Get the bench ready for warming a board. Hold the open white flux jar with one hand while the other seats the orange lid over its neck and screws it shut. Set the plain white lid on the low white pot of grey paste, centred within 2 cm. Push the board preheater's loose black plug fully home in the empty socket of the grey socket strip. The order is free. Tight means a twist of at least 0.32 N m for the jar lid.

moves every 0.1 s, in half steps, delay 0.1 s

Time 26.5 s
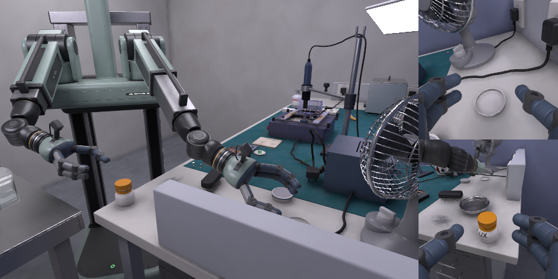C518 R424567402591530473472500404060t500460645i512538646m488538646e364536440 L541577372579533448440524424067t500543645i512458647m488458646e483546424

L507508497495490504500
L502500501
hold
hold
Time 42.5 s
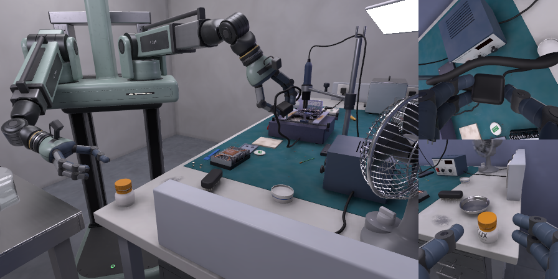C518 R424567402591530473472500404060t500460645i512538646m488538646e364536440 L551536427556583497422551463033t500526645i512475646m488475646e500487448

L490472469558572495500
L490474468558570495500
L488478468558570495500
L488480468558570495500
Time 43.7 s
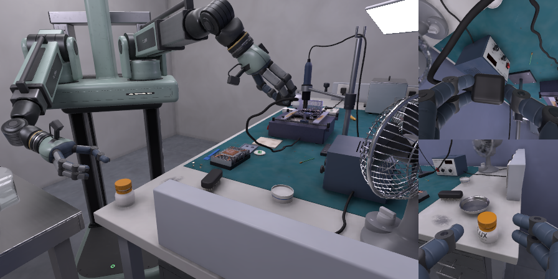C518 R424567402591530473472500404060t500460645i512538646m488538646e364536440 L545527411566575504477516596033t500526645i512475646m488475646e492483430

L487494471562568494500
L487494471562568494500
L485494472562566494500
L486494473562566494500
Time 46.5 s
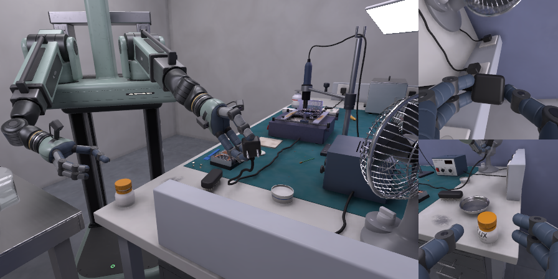C518 R424567402591530473472500404060t500460645i512538646m488538646e364536440 L518546371550531419490409459033t500526645i512475646m488475646e475518441

L447614501466568524500
L445612508468568527500
L451594517475564531500
L458574520484556530500
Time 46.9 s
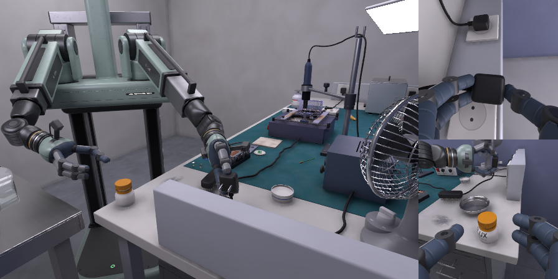C518 R424567402591530473472500404060t500460645i512538646m488538646e364536440 L508565371510516402490402483033t500526645i512475646m488475646e487541448

L474544516493538520500
L486520509
L495504504500506504500
hold
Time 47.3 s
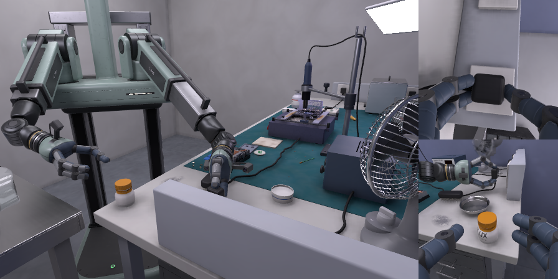C518 R424567402591530473472500404060t500460645i512538646m488538646e364536440 L503572373488511401498401489033t500526645i512475646m488475646e496553450

hold
L497498493502496499500
L491498486504492499500
L485496482503490497500
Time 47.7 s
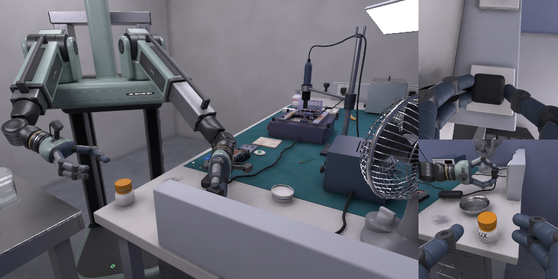C518 R424567402591530473472500404060t500460645i512538646m488538646e364536440 L502573373489511401499401489033t500526645i512475646m488475646e496553450

L484496480503490497500
L485498482
L487498483502496499500
L488498485
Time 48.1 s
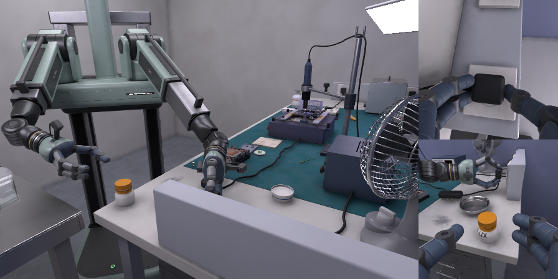C518 R424567402591530473472500404060t500460645i512538646m488538646e364536440 L500573370494513401498401487033t500526645i512475646m488475646e491552448

L490498485
L489498483
L490500485
L489498487
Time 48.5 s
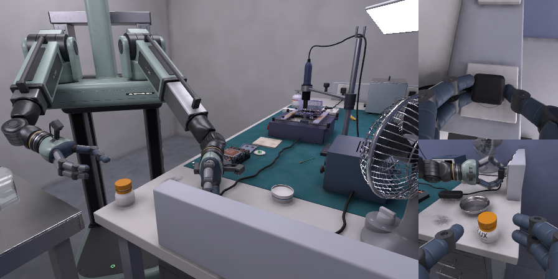C518 R424567402591530473472500404060t500460645i512538646m488538646e364536440 L499572367495513401498401487033t500525645i512475646m488475646e490552446

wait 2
L496500495
hold
L496500495
L491498488
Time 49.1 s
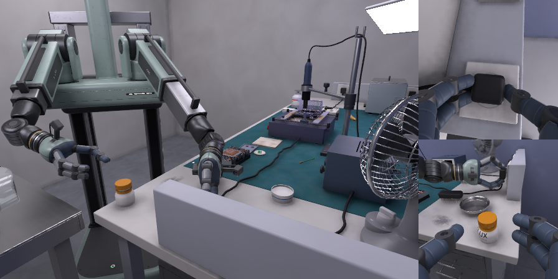C518 R424567402591530473472500404060t500460645i512538646m488538646e364536440 L498572366495513401498401487033t500525645i512475646m488475646e489552445

L487498482
L482500475
L478500470
L474500465
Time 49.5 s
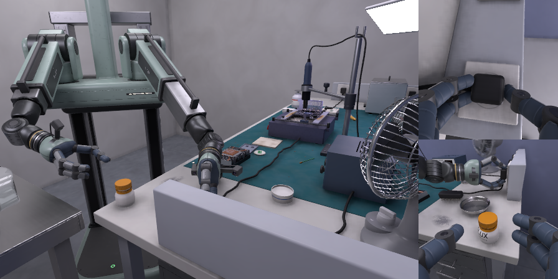C518 R425567403591530473472500404060t500460645i512538646m488538646e364536440 L497572366495513401498401487033t500525644i512475646m488475646e488552444

L472500461
R499500496
L476500466
L476500464
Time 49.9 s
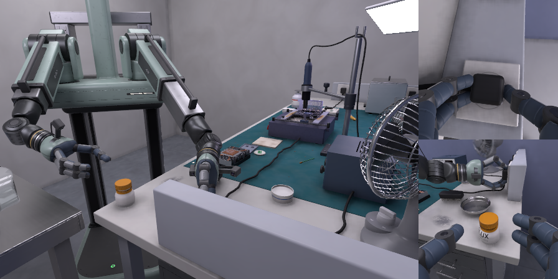C518 R425567403591530473472499404060t500460645i512538646m488538646e364536440 L497572365496513401499401487033t500524644i512474646m488474645e487552443

hold
R496502495
R499502496 L499502496500500500500
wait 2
R500498500
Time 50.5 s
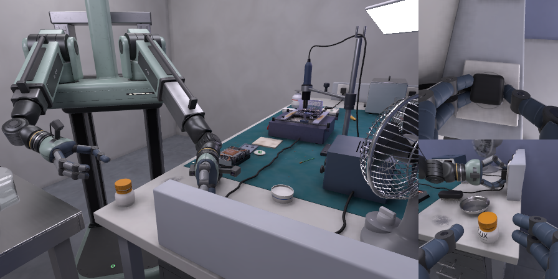C518 R424567402591530473471500404060t500460645i512538646m488538646e364536440 L497572365497514401499401486033t500524644i512474646m488474645e487551443

L495500491
L498500494
L499500496
Lt500468485i500529490m500528491
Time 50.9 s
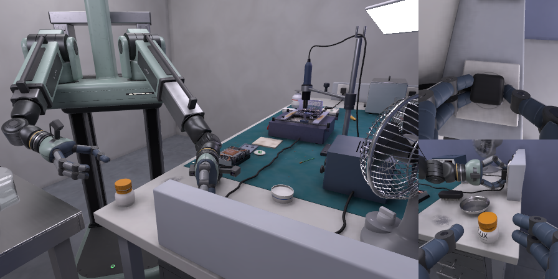C518 R425567402591530473472500404060t500460645i512538646m488538646e364536440 L497572365497513401499401487033t500524644i512474646m488474645e487551443

Lt500484495i500515497m500514497
Lt500501500i500500501m500499500
Lt500502500i500498500m500498500
Lt500503500i500496500m500496500
Lt500507500i500492499m500493500
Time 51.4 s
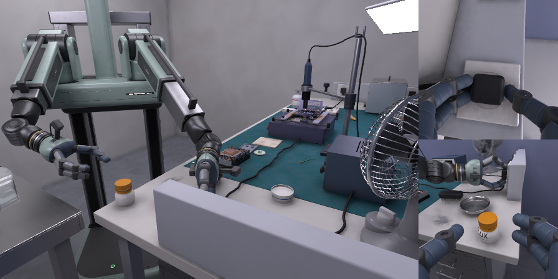C518 R425567402591530473472500404060t500460645i512538646m488538646e364536440 L497572365497514401499401486038t500527644i512472647m488472646e487552443

Lt500509501
Lt500510501i500496500
L497498499t500509501
L498496507t500508501
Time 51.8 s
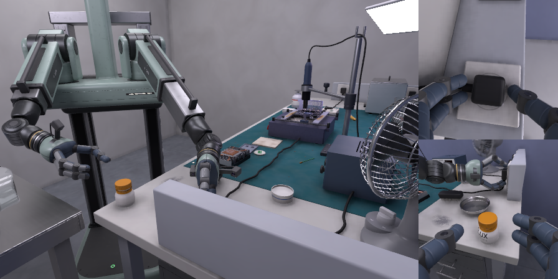C518 R425567402591530473472500404060t500460645i512538646m488538646e364536440 L497573365497513401499401487051t500534644i512465646m488466646e487552443

L502494523t500506501
L505490541t500504501
L508484555t500498501
L512472564t500496500
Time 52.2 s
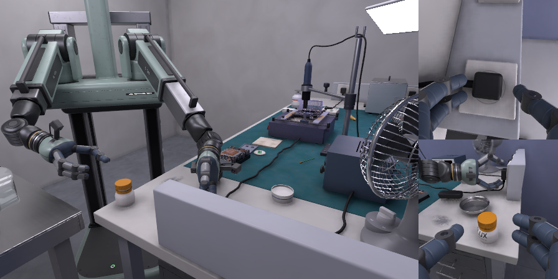C518 R424567402591530473472500404060t500460645i512538646m488538646e364536440 L497572369496513401499401487057t500540646i512465647m488466646e487551446

L511456569t500496500
L512438564m500500501
L509422552
L507418536
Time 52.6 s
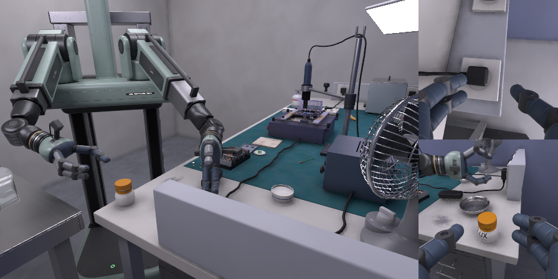C518 R424567402591530473472500404060t500460645i512538646m488538646e364536440 L499564381496514401499401486054t500536646i512465647m488465647e488545457

L503426525
L501448515
L500472506
hold
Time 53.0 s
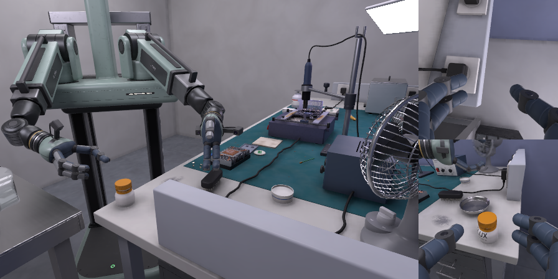C518 R424567402591530473472500404060t500460645i512538646m488538646e364536440 L500552385496514401499401486053t500536646i512465647m488466647e488534463

hold
L500498500
L500498500
hold
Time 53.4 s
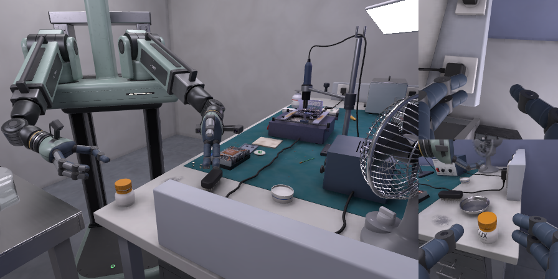C518 R424567402591530473472500404060t500460645i512538646m488538646e364536440 L500552385496514401499401486053t500536646i512465647m488466647e488533463

hold
hold
hold
hold
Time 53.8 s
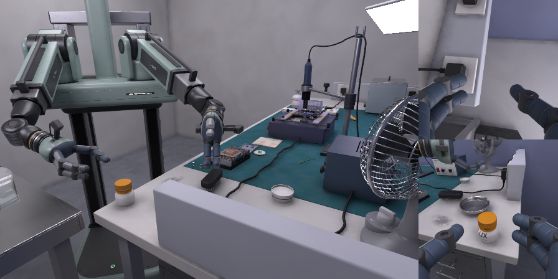C518 R424567402591530473472500404060t500460645i512538646m488538646e364536440 L500552385496514401499401487053t500536646i512465647m488466647e488533463

done
